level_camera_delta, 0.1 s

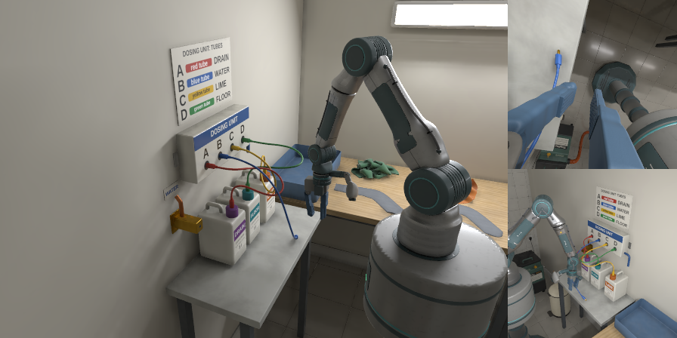R 244 752 1180, 4 100 -8, 91 -7 -42, 28. Base. Camera 1712, -1 43 90, 100 1 0

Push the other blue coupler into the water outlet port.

R456531517503490502500 B500500500
